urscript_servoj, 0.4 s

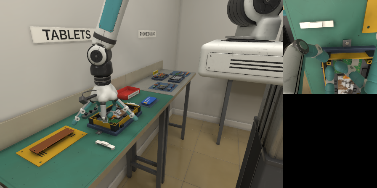R joints -23 48 110 1 23 80, 490 186 77, -3 -1 -100, 54 -84 -1, 18, tips 0 -17 132, 113 -36 129, 10 14 132, -10 14 133, -113 -37 129. Torso joints 866. Base. Camera 105 640 401, 43 -83 -35, -89 -46 1
servoj([-0.4039, 0.8357, 1.9284, 0.0118, 0.4023, 1.3965])
rq_move(226)
set_thumb([0.000, -0.017, 0.132])
set_index([0.113, -0.036, 0.129])
set_middle([0.010, 0.014, 0.132])
set_ring([-0.010, 0.014, 0.133])
set_little([-0.113, -0.037, 0.129])
set_torso([0.866])
set_base([0.000, 0.000, 0.0000])

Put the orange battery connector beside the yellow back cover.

servoj([-0.3515, 0.8430, 1.9097, -0.0305, 0.4194, 1.0737])
rq_move(227)
set_middle([0.011, 0.014, 0.132])
set_ring([-0.010, 0.013, 0.133])
